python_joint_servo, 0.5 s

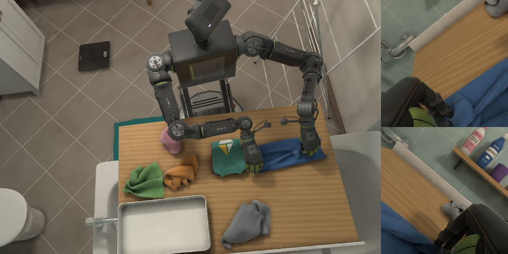R joints 74 -2 -92 86 12 -85 90, 551 128 877, 43 1 -90, 90 3 43, 0, tips 14 40 124, 22 53 126, 3 55 126, -14 57 123, -30 57 111. L joints 33 62 -27 110 47 -70 34, 518 352 884, 10 -1 -100, -99 -3 -10, 0, tips 13 -41 124, 22 -54 126, 4 -56 125, -13 -56 123, -30 -58 111. Torso joints 358. Base. Camera 853 -96 2248, -39 -3 -92, 20 97 -11
right.servo_j([1.293, -0.036, -1.604, 1.494, 0.203, -1.491, 1.579])
right.gripper.move(0.000)
right.move_thumb(0.014, 0.040, 0.124)
right.move_index(0.022, 0.053, 0.126)
right.move_middle(0.003, 0.055, 0.126)
right.move_ring(-0.014, 0.057, 0.123)
right.move_little(-0.030, 0.057, 0.111)
left.servo_j([0.582, 1.078, -0.471, 1.919, 0.829, -1.225, 0.599])
left.gripper.move(0.000)
left.move_thumb(0.013, -0.041, 0.124)
left.move_index(0.022, -0.054, 0.126)
left.move_middle(0.004, -0.056, 0.125)
left.move_ring(-0.013, -0.056, 0.123)
left.move_little(-0.030, -0.058, 0.111)
torso.move(0.358)
base.move(0.000, 0.000, 0.000)

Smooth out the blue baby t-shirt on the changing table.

right.servo_j([1.292, -0.034, -1.589, 1.514, 0.224, -1.510, 1.570])
right.gripper.move(0.047)
right.move_thumb(0.015, 0.016, 0.124)
right.move_index(0.021, 0.077, 0.125)
right.move_middle(0.004, 0.078, 0.125)
right.move_ring(-0.013, 0.077, 0.122)
right.move_little(-0.027, 0.079, 0.109)
left.servo_j([0.566, 1.097, -0.462, 1.940, 0.836, -1.222, 0.610])
left.gripper.move(0.046)
left.move_thumb(0.015, -0.017, 0.124)
left.move_index(0.021, -0.077, 0.125)
left.move_middle(0.004, -0.077, 0.125)
left.move_ring(-0.013, -0.077, 0.122)
left.move_little(-0.028, -0.079, 0.109)
